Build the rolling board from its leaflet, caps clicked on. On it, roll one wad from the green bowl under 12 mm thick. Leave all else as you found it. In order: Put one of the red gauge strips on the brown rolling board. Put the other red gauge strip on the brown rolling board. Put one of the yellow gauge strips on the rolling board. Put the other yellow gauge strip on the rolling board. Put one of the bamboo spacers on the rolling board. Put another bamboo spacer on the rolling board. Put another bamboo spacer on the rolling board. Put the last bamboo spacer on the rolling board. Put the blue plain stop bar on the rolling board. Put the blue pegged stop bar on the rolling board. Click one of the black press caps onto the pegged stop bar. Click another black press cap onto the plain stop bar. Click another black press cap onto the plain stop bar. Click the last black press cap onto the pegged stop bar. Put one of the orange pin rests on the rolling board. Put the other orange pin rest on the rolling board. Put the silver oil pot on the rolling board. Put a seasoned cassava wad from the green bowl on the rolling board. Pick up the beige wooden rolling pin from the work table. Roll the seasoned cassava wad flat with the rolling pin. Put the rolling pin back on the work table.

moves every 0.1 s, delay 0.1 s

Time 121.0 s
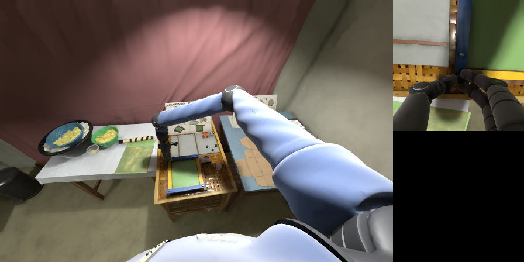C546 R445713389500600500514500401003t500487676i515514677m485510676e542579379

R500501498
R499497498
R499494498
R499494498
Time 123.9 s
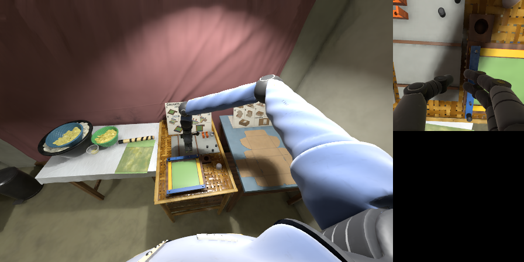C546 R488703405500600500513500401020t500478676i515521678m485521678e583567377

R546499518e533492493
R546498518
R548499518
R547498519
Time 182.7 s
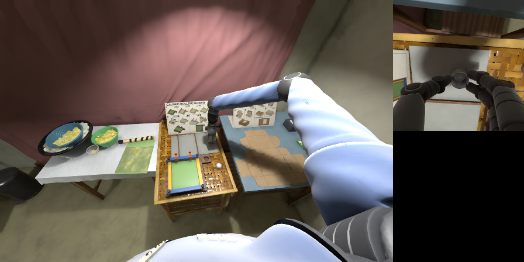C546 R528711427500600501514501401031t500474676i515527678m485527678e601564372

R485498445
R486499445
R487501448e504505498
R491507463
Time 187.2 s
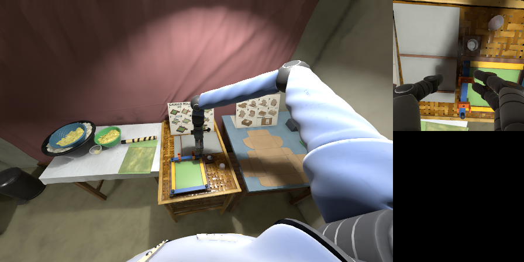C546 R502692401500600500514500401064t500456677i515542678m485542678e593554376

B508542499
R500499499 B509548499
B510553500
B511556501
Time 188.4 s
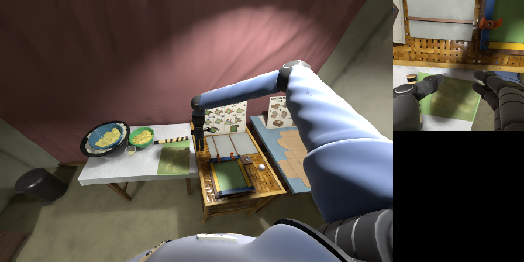C546 R503692401500600500514500401064t500456677i515542678m485542678e594554375

B513570500
B513569500
B512566500
B512563500
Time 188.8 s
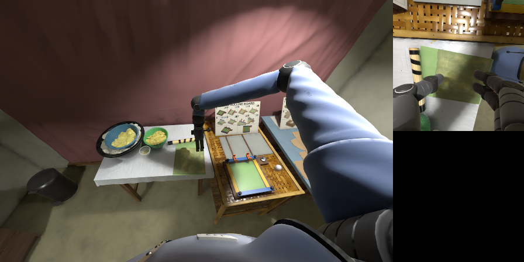C546 R503692401500600500514500401064t500456677i515542678m485542678e594554375

B511558500
B510554500
B509549500
B508544500
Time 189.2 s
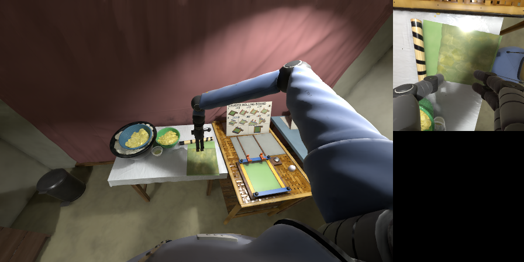C546 R503692401501600500514500401064t500456677i515542678m485542678e595554375

B507539500
B506532500
B505526500
B504519500
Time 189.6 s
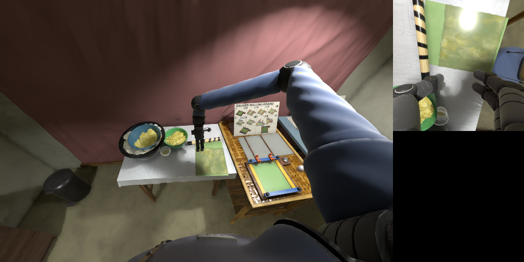C546 R503692401501600500514500401064t500456677i515542678m485542678e595554375

B503512500
B501506500
hold
hold
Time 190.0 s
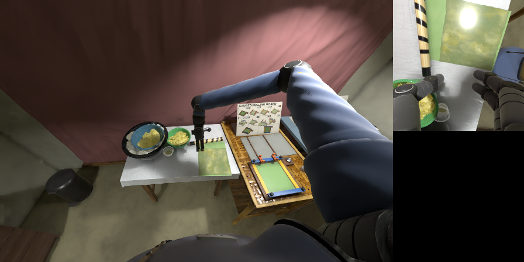C546 R503692401500600500514500401064t500456677i515542678m485542678e595554375

hold
hold
R488499507
R478498516500499500500
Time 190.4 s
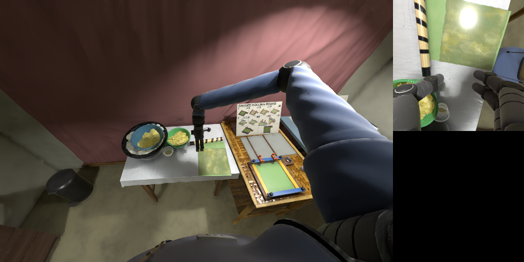C546 R501692402500600500514500401064t500456677i515542678m485542678e592554376

R468498524500498500500
R461499529500498500500
R458499531501498500500
R458498532501498500500
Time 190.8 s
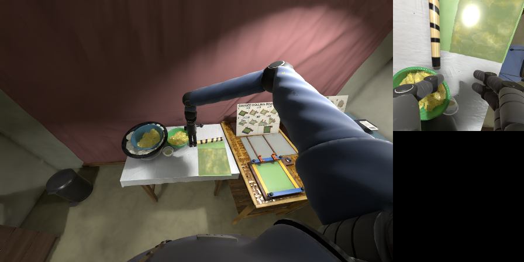C546 R486692414500600499517499401064t500456677i515542678m485542678e575556379

R459498532501498500500e449504505
R458498532501497500500e447503502
R458497532
R460498530501498500500
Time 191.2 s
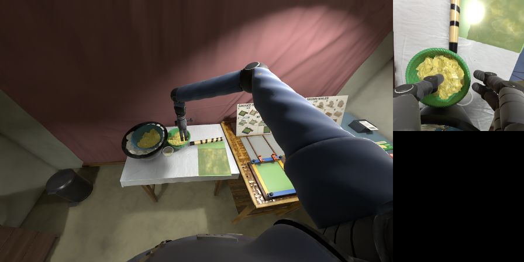C546 R468692429501600499520499402064t500456677i515542678m485542678e553557381

R466498525502498501500
R475498519
R488499510
R496499502501500500500
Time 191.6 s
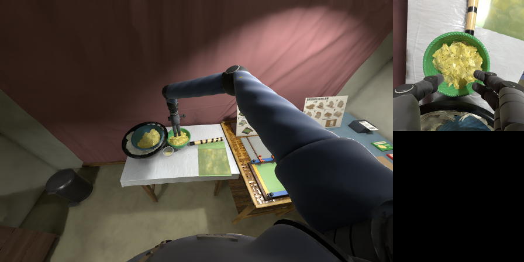C546 R458692438500600500522500403064t500456677i515542678m485542678e540560380

hold
hold
hold
hold
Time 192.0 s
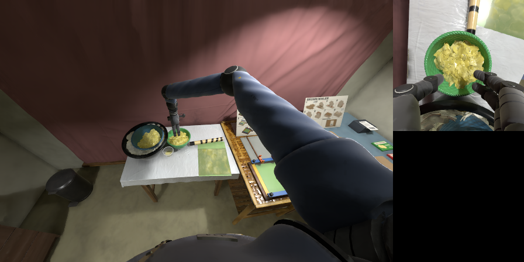C546 R458692438500600500522500403064t500456677i515542678m485542678e539560380

R498499498
hold
hold
hold
R498505496500492500500t500508500i500491500m500492500
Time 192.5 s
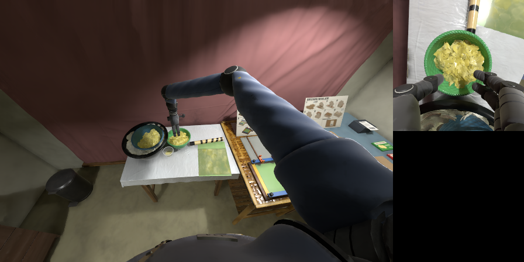C546 R457692438500600500522500403064t500456677i515542678m485542678e539560380

R496512494500485500500t500502500i500499500m500499500
R495516493500482500500t500503500i500497500m500498500
R496516494500481499500t500505500i500495500m500495500
R496516493501480500500t500505500i500495500m500495500
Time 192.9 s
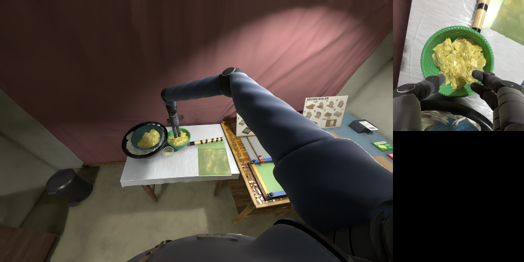C546 R456698436500600500543500410057t500460677i515539678m485539678e535561379

R496516493501481500500t500505500i500495500m500495500
R497517494500485500500t500504500i500495500m500495500
R498518495500489500500i500498500m500498500
R499517497501493500500t500504499i500497499m500498499
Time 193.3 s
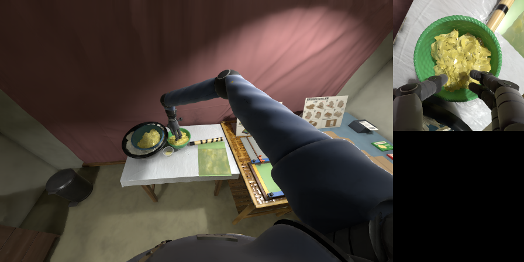C546 R455706433500600500564500423044t500466677i515532678m485532678e532564378

R499516498t500502500m500499500
R499515499t500501500i500499500m500499500
R499514499t500499500
R499514499
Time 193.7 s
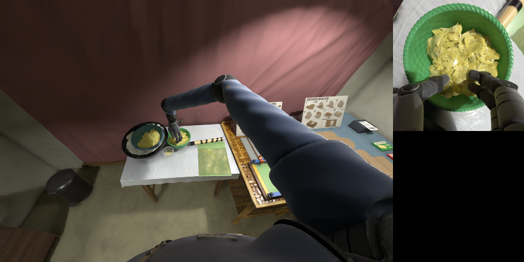C546 R455713433500600500567500426040t500469676i515530678m485531678e530569378

R500514498500500500500
R500509498i500502501m500500501
Rt500503501i500498501m500498501
Rt500503501i500497501m500497501
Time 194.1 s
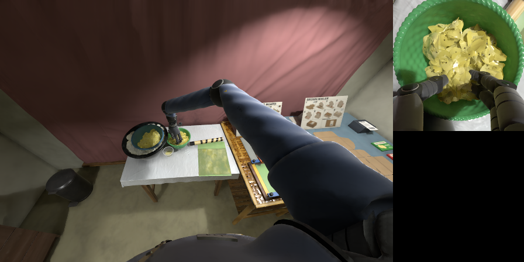C546 R454717434500600500567500426037t500469676i515528677m485529677e528572377

R501503498t500504501i500496501m500496501
Rt500505500i500496500m500496500
Rt500505500i500496500m500496500
Rt500506499i500496500m500495500
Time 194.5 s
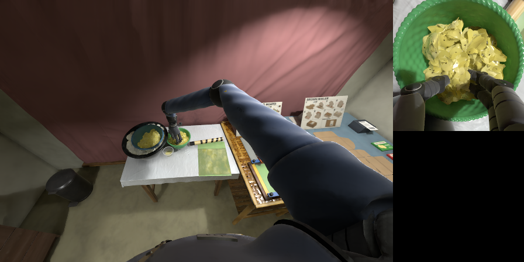C546 R455717434500600500567500426028t500474677i515523678m485525678e529572377

Rt500506499i500496500
Ri500496500m500496500
Rt500505500i500496500m500495500
Rt500501500i500495500m500495500
Rm500495500
Ri500495500m500494500
Ri500494500m500494500
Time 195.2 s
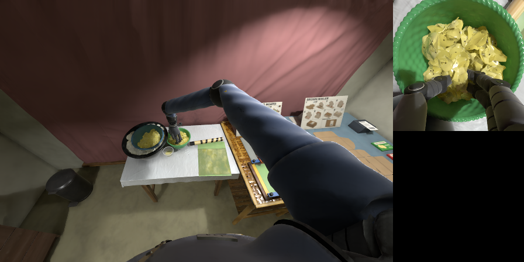C546 R455717433500600500567500426020t500476677i515518679m485519679e529572377

Rt500501499m500493499
Ri500493499m500492499
Ri500493499m500492499
Ri500493499m500498499
Rt500502499i500493499
Ri500497499m500496499
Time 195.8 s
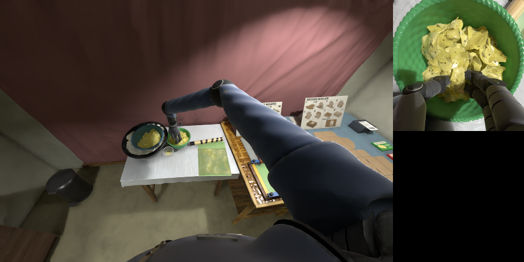C546 R455717433500600500567500426018t500474677i515513679m485516679e529572377

Rt500505498i500497498m500494498
R500500499t500505499
R500495499
R500488499m500496499
R500484499e500491502
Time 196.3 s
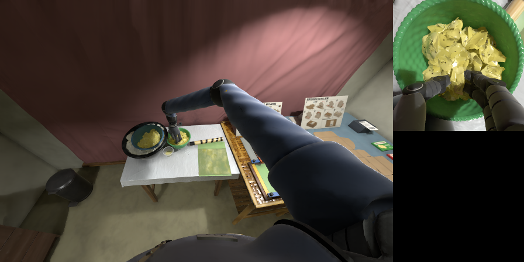C546 R455716433500600500567500426015t500476677i515513678m485514678e530571377

R499481499e500487501
R499476498
R499470499
R500467499
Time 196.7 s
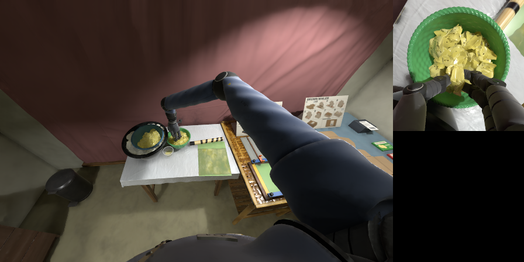C546 R455706433500600501567500426014t500476677i515513678m485513678e532562379

R500467499
R500470499
R499476498
R499486498
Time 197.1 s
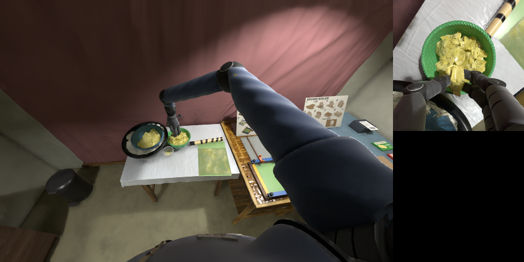C546 R455693433500600501567500426014t500476677i515513678m485513678e536554380

hold
hold
hold
R514499492500501500500
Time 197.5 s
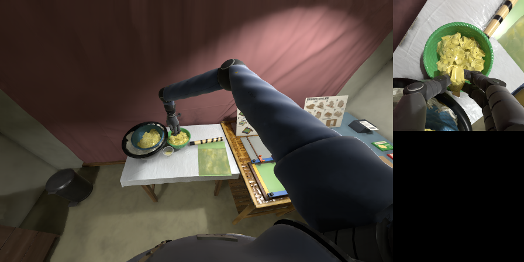C546 R455693433500600500567500426014t500476677i515512678m485513678e536553380

R531499485500503500500
R544498481500504500500
R548498479500505500500
R549499478500505500500e550495501
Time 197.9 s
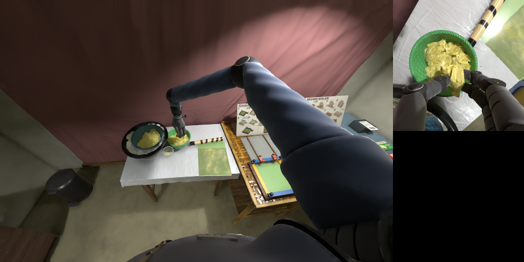C546 R471692426500600501563501422013t500477677i515512678m485512678e555551381

R550500477499504500500e549494498
R548499478499504500500
R549499478499505500500
R550499477499505499500
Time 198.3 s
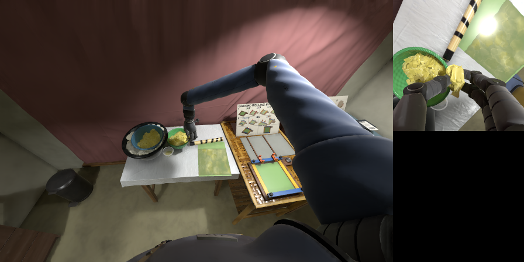C546 R493693416500600501558501418013t500477677i515512678m485512678e578548379

R550498477499505499500
R549499478499504500500
R549499478500504500500e547497486
R549499477499505499500e546496485
